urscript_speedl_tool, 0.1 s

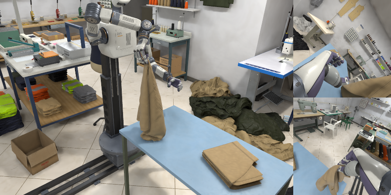R -2 462 1369, 28 94 -19, -57 0 -82, 0, tips 16 40 126, 23 53 127, 4 48 125, -13 47 122, -28 49 110. L 208 740 1619, -33 1 -95, -95 1 33, 50, tips 15 -14 124, 21 -80 126, 4 -79 125, -12 -80 122, -28 -81 109. Base. Camera 1725, 0 46 89, 100 0 0

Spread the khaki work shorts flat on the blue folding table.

speedl(in_tool([-0.030, -0.063, 0.121, 0.00, 0.00, 0.00]), a=5) # right
rq_move(255) # right
set_thumb([0.000, 0.000, 0.000]) # right
set_index([0.000, 0.000, 0.000]) # right
set_middle([0.000, 0.000, 0.000]) # right
set_ring([0.000, 0.000, 0.000]) # right
set_little([0.000, 0.000, 0.000]) # right
speedl(in_tool([-0.078, -0.011, -0.034, 0.16, 0.00, 0.00]), a=5) # left
rq_move(122) # left
set_thumb([0.000, 0.000, 0.000]) # left
set_index([0.000, 0.000, 0.000]) # left
set_middle([0.000, 0.000, 0.000]) # left
set_ring([0.000, 0.000, 0.000]) # left
set_little([0.000, 0.000, 0.000]) # left
set_base([0.000, 0.000, 0.00])
